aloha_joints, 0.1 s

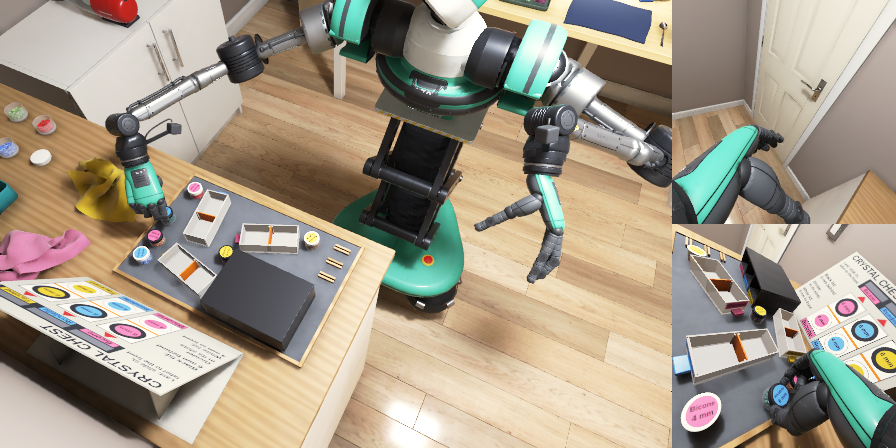R joints 67 53 -41 51 92 -76 -60, 603 -451 54, 0 0 -100, 70 71 0, 18, tips 15 23 124, 16 69 125, 6 44 71, -9 40 63, -21 39 56. L joints 71 73 -36 133 54 -97 134, 499 280 294, 66 -37 -65, -36 -92 17, 96, tips 15 12 123, 21 -106 124, 4 -106 125, -13 -107 122, -28 -104 102. Torso joints 237. Base. Camera 960 190 976, -47 -24 -85, -45 89 0
[1.232, 1.283, -0.630, 2.321, 0.934, -1.688, 2.335, 1.00, 0.015, 0.012, 0.123, 0.021, -0.106, 0.124, 0.004, -0.106, 0.125, -0.013, -0.107, 0.122, -0.028, -0.104, 0.102, 1.174, 0.928, -0.712, 0.886, 1.613, -1.330, -1.040, 0.19, 0.015, 0.023, 0.124, 0.016, 0.069, 0.125, 0.006, 0.044, 0.071, -0.009, 0.040, 0.063, -0.021, 0.039, 0.056, 0.237, 0.000, 0.000, 0.000]

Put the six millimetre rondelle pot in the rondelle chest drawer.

[1.233, 1.284, -0.629, 2.321, 0.936, -1.688, 2.335, 1.00, 0.015, 0.012, 0.123, 0.021, -0.106, 0.124, 0.004, -0.106, 0.125, -0.013, -0.107, 0.122, -0.028, -0.104, 0.102, 1.210, 0.976, -0.762, 1.001, 1.641, -1.337, -0.939, 0.04, 0.015, 0.031, 0.123, 0.016, 0.061, 0.124, 0.006, 0.044, 0.068, -0.009, 0.040, 0.060, -0.021, 0.039, 0.055, 0.237, 0.000, 0.000, 0.000]
